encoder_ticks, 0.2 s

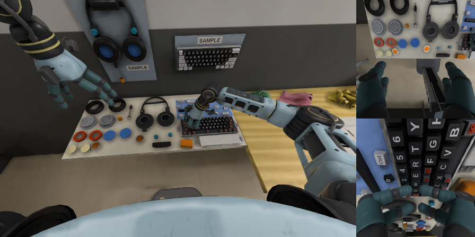R joints 64 42 -78 100 -98 70 54, 463 -82 33, 0 36 -93, -100 0 0, 10, tips 19 -13 109, 19 13 109, -19 12 108, -19 -12 108. L joints 122 61 -95 114 -66 104 -35, 396 240 302, 0 0 -100, 0 -100 0, 112, tips 19 66 131, 19 -66 131, -19 -66 131, -19 66 131. Torso joints 719. Camera 126 -5 558, 57 -4 -82, -8 -100 0
2771,2529,1161,3191,933,2844,2666,10,19,-13,109,19,13,109,-19,12,108,-19,-12,108,3436,2747,963,3345,1292,3235,1649,112,19,66,131,19,-66,131,-19,-66,131,-19,66,131,719

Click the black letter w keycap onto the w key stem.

2776,2530,1164,3195,937,2850,2670,9,19,-13,109,19,12,109,-19,12,109,-19,-13,109,3436,2747,963,3345,1292,3235,1649,112,19,66,131,19,-66,131,-19,-66,131,-19,66,131,719
